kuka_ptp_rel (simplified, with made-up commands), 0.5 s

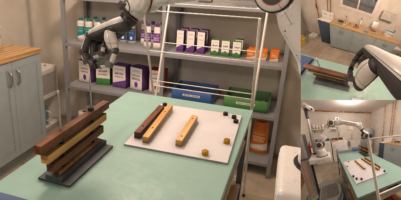R joints 11 28 73 11 50 -21, 811 -30 328, 5 33 -94, 99 -16 0, 7, tips 24 46 154, 25 84 157, 9 64 89, -15 61 79, -32 60 72. Torso joints 575. Base. Camera 221 1047 664, 32 -88 -34, -94 -35 2

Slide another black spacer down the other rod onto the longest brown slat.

PTP_REL {A1 -9.29, A2 4.82, A3 -5.77, A4 -2.31, A5 -1.00, A6 4.89}
GRIP(0.0)
SET_thumb({thumb_x 0.1, thumb_y -1.1, thumb_z 0.1})
SET_index({index_x 0.0, index_y 1.1, index_z 0.3})
SET_middle({middle_x 0.0, middle_y 0.0, middle_z 1.1})
SET_ring({ring_x -0.7, ring_y -0.4, ring_z 1.6})
SET_little({little_x 0.4, little_y -1.0, little_z 0.9})
